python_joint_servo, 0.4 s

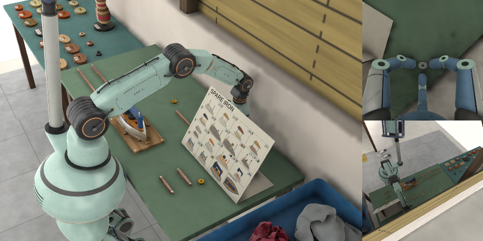R joints 1 57 63 0 52 -3, 626 -17 8, 0 0 -100, 100 2 0, 32, tips 0 -24 133, 21 12 133, -21 12 133. Torso joints 276. Base. Camera -335 -1155 1246, 39 67 -63, 86 -51 0
arm.servo_j([0.025, 1.002, 1.097, 0.005, 0.901, -0.048])
arm.gripper.move(0.032)
arm.move_thumb(0.000, -0.024, 0.133)
arm.move_index(0.021, 0.012, 0.133)
arm.move_middle(-0.021, 0.012, 0.133)
torso.move(0.276)
base.move(0.000, 0.000, 0.000)

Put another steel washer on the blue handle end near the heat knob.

arm.servo_j([0.025, 1.022, 1.091, 0.004, 0.887, -0.048])
arm.move_index(0.021, 0.012, 0.132)
